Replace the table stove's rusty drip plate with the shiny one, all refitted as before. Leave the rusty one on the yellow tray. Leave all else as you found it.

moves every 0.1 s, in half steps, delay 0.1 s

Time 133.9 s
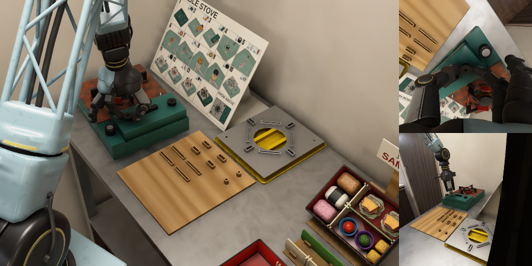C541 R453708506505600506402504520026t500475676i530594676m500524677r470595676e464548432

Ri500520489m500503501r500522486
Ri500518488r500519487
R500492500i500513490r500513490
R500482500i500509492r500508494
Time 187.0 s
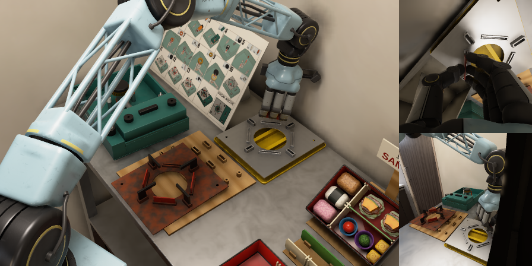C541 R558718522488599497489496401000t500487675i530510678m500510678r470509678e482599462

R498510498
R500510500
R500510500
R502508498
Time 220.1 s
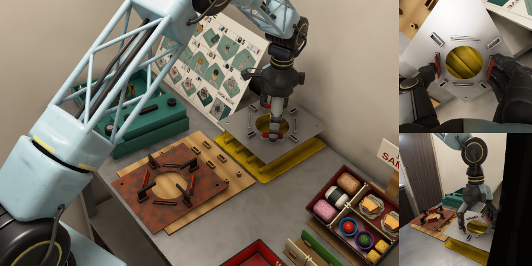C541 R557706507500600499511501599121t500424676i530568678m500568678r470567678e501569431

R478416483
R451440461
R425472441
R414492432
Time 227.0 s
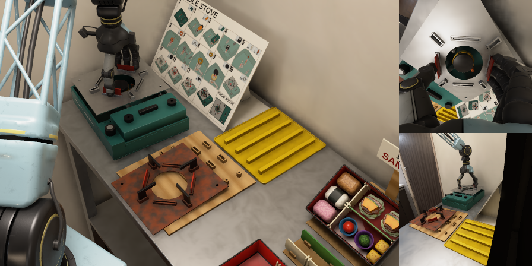C541 R442704548502600499521501598121t500424676i530568678m500568678r470567678e441567455

R501506496
R500508498
R500508498
R500508500
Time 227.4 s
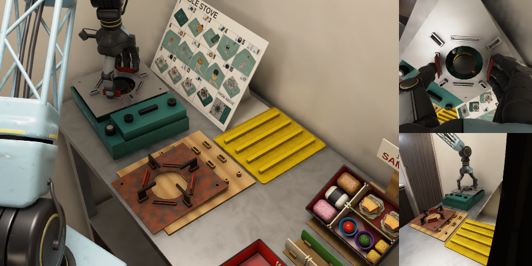C541 R442706548502600499521501598121t500424676i530568678m500568678r470567678e441568456

R500506500
R500506500
R500504498
R500504498
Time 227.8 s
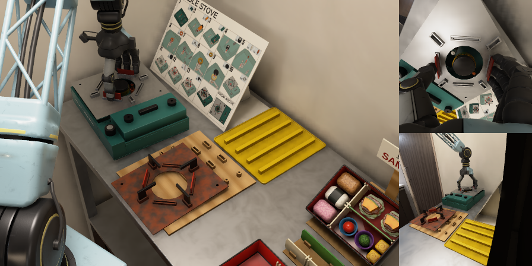C541 R442708548502600499521501598121t500424676i530568678m500568678r470567678e441569457

R500504500
R500506500
R500508500
R500506498
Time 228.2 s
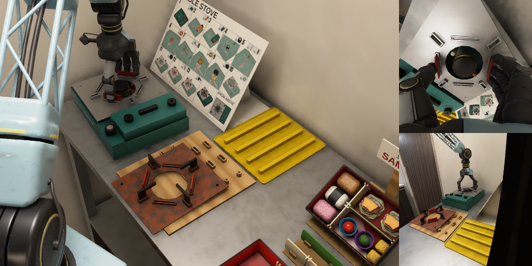C541 R442710548502600499521501598121t500424676i530568678m500568678r470567678e441570457

hold
R500498500
hold
hold
hold
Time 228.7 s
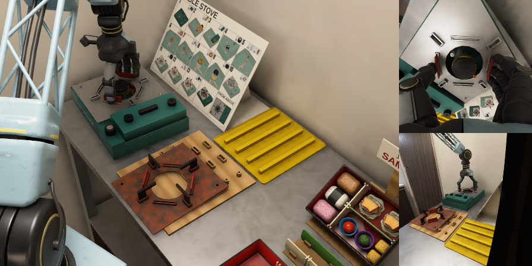C541 R442711548502600499521501598121t500424676i530568678m500568678r470567678e441570458

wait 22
R500500500
R500504500t500522502i500489501m500488501r500488501
Rt500507501i500496500m500496500r500496500
Rt500499500i500501500m500501500r500501500
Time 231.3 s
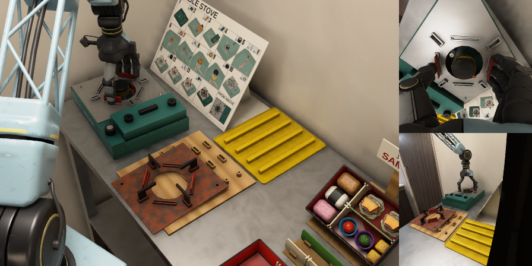C541 R442712548501600499521500598121t500424676i530568678m500568678r470568678e441571458

hold
Ri500501500m500501500r500501500
Rt500500501
Rt500498500i500503500m500503500r500503500
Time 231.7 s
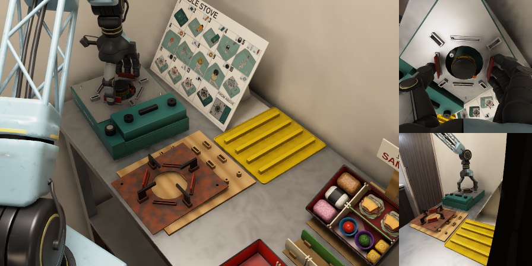C541 R442712548501600499521500598125t500422676i530570678m500570678r470569678e441571458

Rt500495500i500507500m500507500r500508500
Rt500494500i500510500m500510500r500511500
Rt500497500i500507500m500507500r500507500
Rt500501500i500503500m500503500
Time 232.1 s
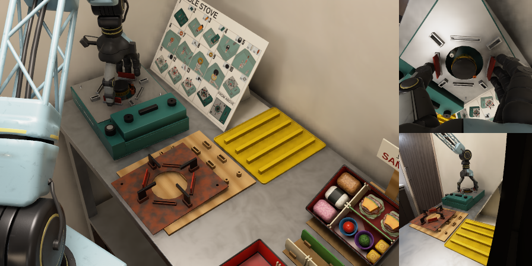C541 R442712548501600499521501598139t500416676i530578678m500578678r470578678e441571458

Rt500502500
R500496500
R500482500
R500466500
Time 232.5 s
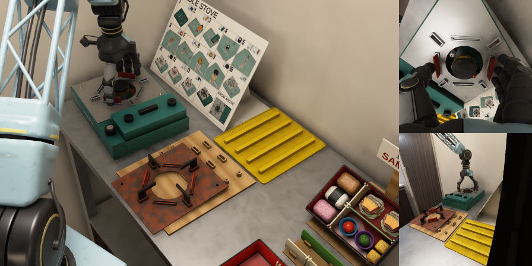C541 R442711548501600499521501598138t500418676i530580678m500580678r470580678e441571458

R500450498
R500446498
R500464500
R500488500
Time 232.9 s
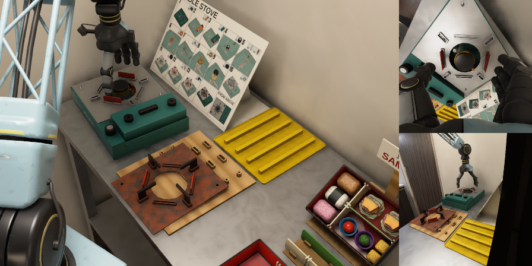C541 R442701548502600499521500598139t500418676i530580678m500580678r470580678e441566454

R500500500
hold
hold
hold
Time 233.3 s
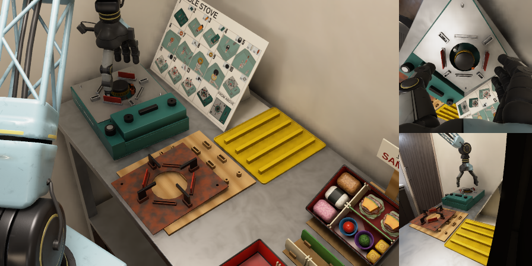C541 R442700548502600499521501598139t500418676i530580678m500580678r470580678e441565454

hold
hold
Rr500501500
Rt500498500i500508498m500502500r500509498
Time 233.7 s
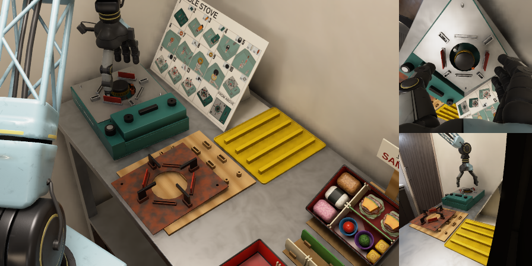C541 R442701548502600499521501598139t500418676i530580678m500580678r470580678e441565454

Rt500495501i500519494m500505501r500522494
Rt500491500i500533487m500509500r500535485
Rt500492500i500531485m500508500r500533483
Ri500522487r500523485
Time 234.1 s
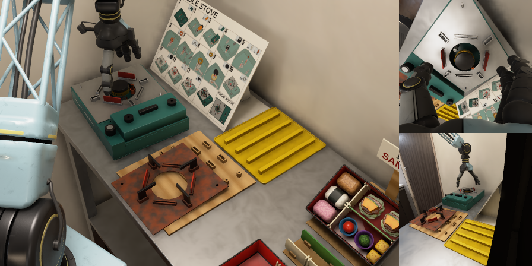C541 R442701548502600499521501598152t500411676i530605670m500587678r470608669e441565454

Ri500511492r500512491
Rt500499500i500508494r500505496
hold
R504500499t500503500m500498500
R517498490500502500500t500507500m500494500
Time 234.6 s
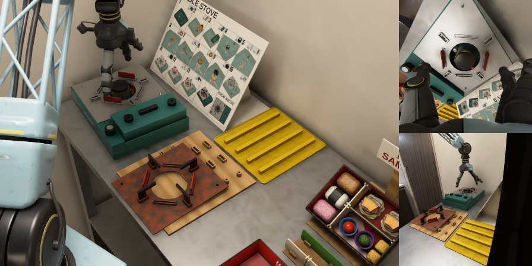C541 R442701548502600499521501598152t500407676i530624657m500591678r470625657e441565454

R535494481500504500500t500509500m500491500
R557494469502508500500t500510500m500490500
R574498462502512500500t500510500m500490500
R581500456500512500500t500509500m500490500
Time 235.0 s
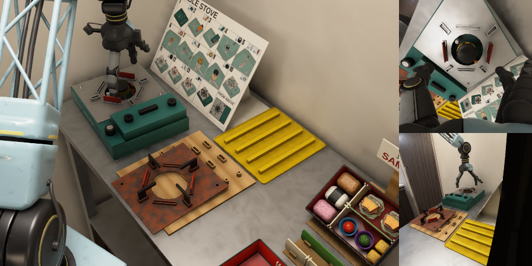C541 R451700543502600500525500597138t500418676i530625657m500579678r470625657e446561450

R585498457500512500500t500507500m500490500
R585500455500512500500t500506500m500489500
R583500457500512500500t500506500m500489500
R578498460500512500500t500507500m500489500
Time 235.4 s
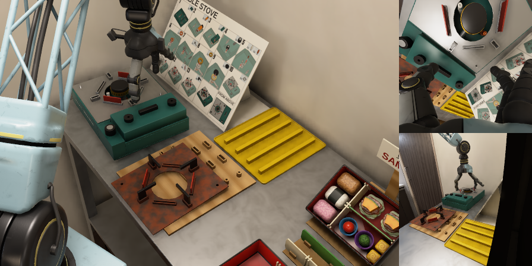C541 R467700534501600500533500595119t500426676i530625657m500568678r470625657e452558446

R568500463500510500500t500507500m500489500
R550500470500508500500t500508500m500489500
R535498482t500508500m500489500
R517498492500502498500t500509500m500489500
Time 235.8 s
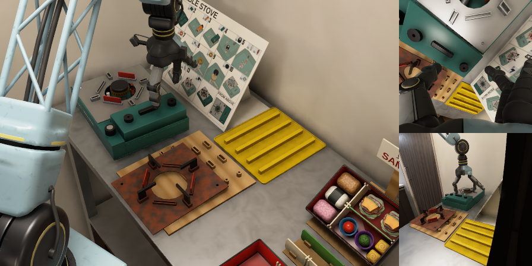C541 R481700526501600500540499592098t500434676i530625657m500555678r470625657e459555441

Rt500509500m500488500
Rt500509500m500488500
Rt500509500m500488500
Rt500509499m500488499
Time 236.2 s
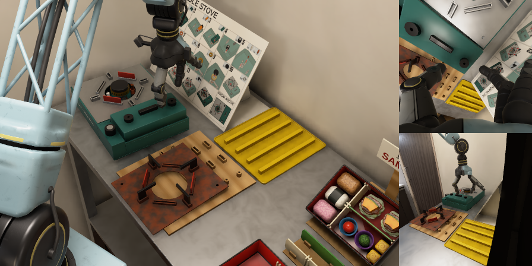C541 R483700525502600501541499591075t500443677i530625657m500541678r470625657e459554441

Rt500509499m500494499
Rt500510500m500495500
Rt500511500
Rt500512500
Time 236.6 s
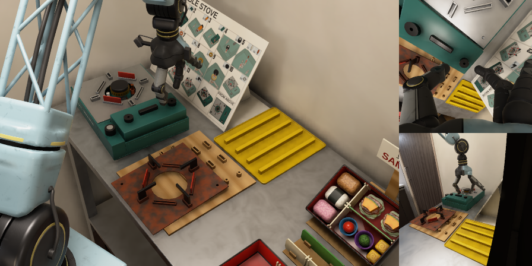C541 R483700525502600500541499591052t500455676i530625657m500530678r470625657e459554441

Rt500512500
Rt500503499m500494498
Rt500509498i500497503m500483495r500497503
Rt500502500i500500499m500501500r500499500
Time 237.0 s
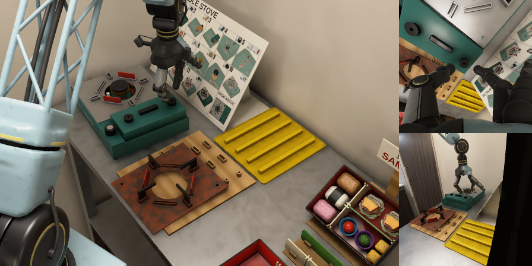C541 R483700525502600500541499591040t500465676i530625657m500528678r470625657e459554441

Rt500503500i500500499m500500501
Rt500501501i500503497m500509503r500502498
Rm500505501
Ri500505496
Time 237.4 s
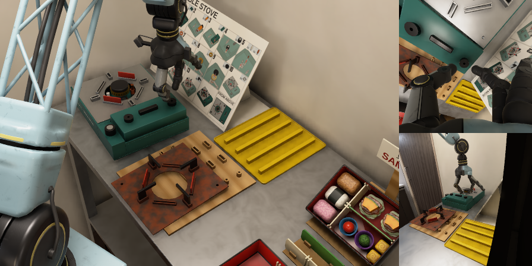C541 R483700525502600500541499591034t500468676i530621661m500526678r470624657e459554441

Rt500501500i500505496
Ri500503497
hold
hold
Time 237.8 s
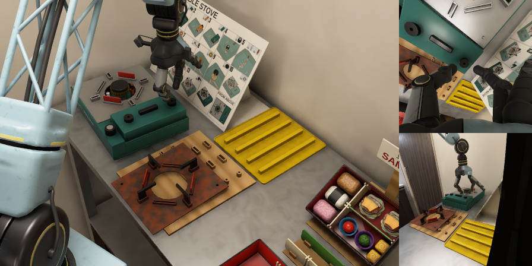C541 R483700525502600500541499591036t500469676i530624658m500528678r470625657e459554441

Ri500503497
hold
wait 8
R499514496
R499528494
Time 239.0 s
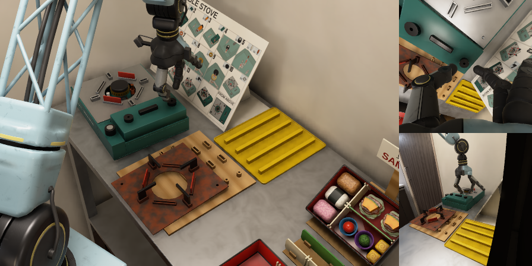C541 R483701525502600500541499591036t500469676i530622659m500529678r470625657e459555441

R501532496
R502526500
R500518500
R500512500
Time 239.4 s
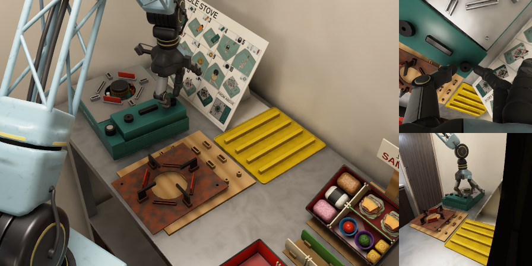C541 R483706525502600500541499591036t500469676i530622659m500529678r470625657e460557443

R500506500
hold
Rt500502500i500502498m500498500
Rt500505500m500495500
hold
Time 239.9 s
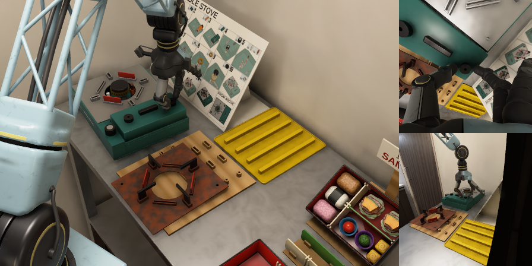C541 R483708525502600500541499591035t500470676i530622659m500528678r470625657e460558444

Rt500505500m500495500
Rt500501500m500499500
Rt500504499i500502498m500494498r500497503
Rt500501500i500503497m500499500r500500501
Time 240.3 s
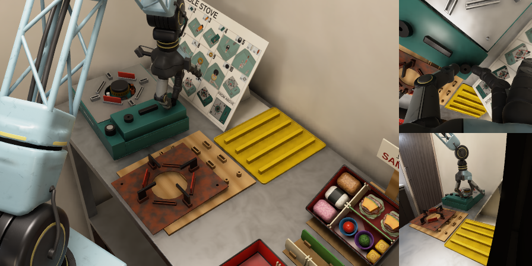C541 R483708525502600500541499591026t500474676i530621660m500523678r470625657e460558444

Rm500498500
Rt500504499i500502498m500495499r500499501
Rt500507498i500498502m500490497r500494505
Ri500494505m500489496r500491508
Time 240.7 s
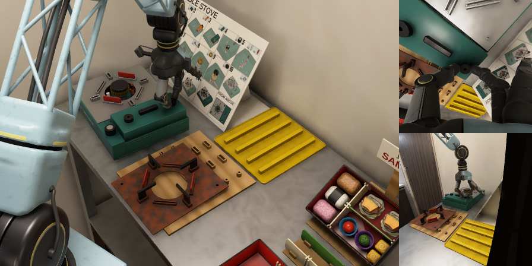C541 R483708525502600500541499591023t500475676i530620661m500521678r470623658e460558444

R500492500t500508497i500493506m500489496r500491507
R500482500t500508498i500492506r500492506
R500476500i500494504r500492506
R500476500i500495503r500492505
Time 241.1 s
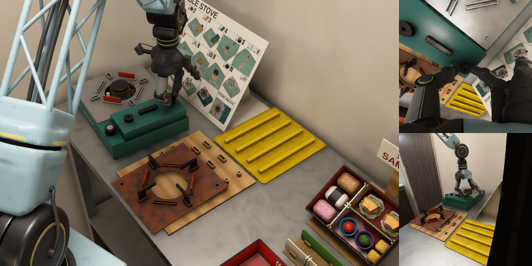C541 R483705525502600501541499591021t500476676i530612668m500520677r470613667e460557443

R500484500i500496503r500494504
Ri500494503
Rr500496502
Ri500499500r500497502
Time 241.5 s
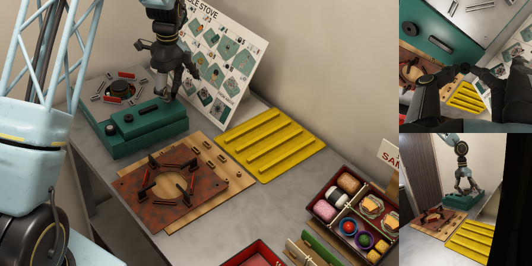C541 R483702525502600501541499591021t500476676i530605672m500520677r470606671e460555442

R500500502
R492498515500504500500i500508495r500497501
R484496530500506500500r500499500
R473498551500510500500
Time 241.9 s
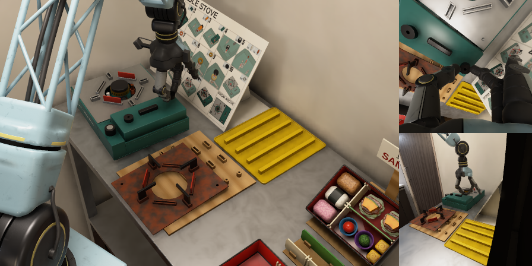C541 R482702527502600501542499591021t500476676i530601674m500520677r470602674e459556442

R465502564500512500500r500497501
R465510566500512500500
R470518557500512500500m500490497r500495502
R483524534r500495502
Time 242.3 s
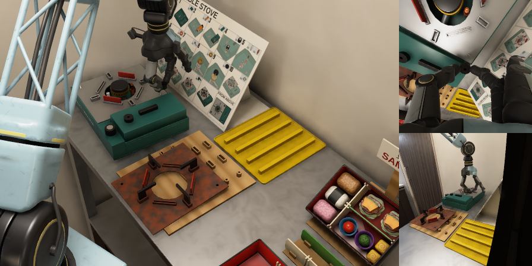C541 R475703540502600500550499587021t500476676i530603673m500520677r470599675e455563450

R492526515
R500516502
hold
hold
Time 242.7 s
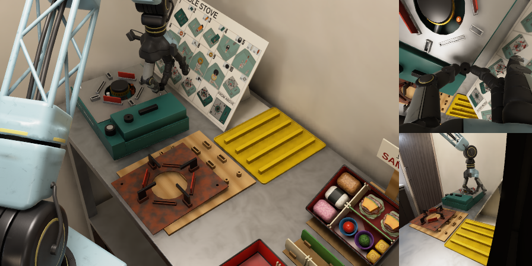C541 R474708544502600500552499586021t500476676i530603673m500521677r470595676e453568454

hold
hold
R500504498500502500500
R501508496
R501510496
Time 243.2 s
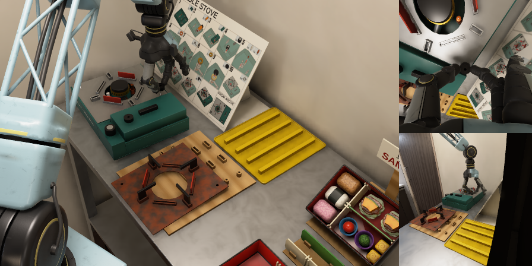C541 R474708543502600500552499585021t500476676i530603673m500521677r470595676e453568454

R500508498
R500506498
R500506498
R500506500
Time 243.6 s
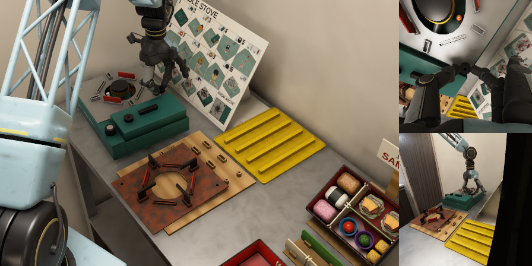C541 R474710543502600500552499585021t500476676i530603673m500521677r470595676e453568454

R500506500
R500506500
R500506498
R500506500
